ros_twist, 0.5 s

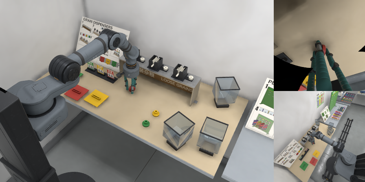R 665 -69 17, 1 3 -100, 29 -96 -2, 40. Base. Camera -335 -767 1164, 61 40 -69, 54 -84 -1

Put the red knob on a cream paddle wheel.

twist: {linear: {x: 0.000, y: -0.005, z: 0.018}, angular: {x: 0.21, y: -0.20, z: 0.14}}
gripper: {position: 0.040}
cmd_vel: {linear: {x: 0.000, y: 0.000}, angular: {z: 0.000}}
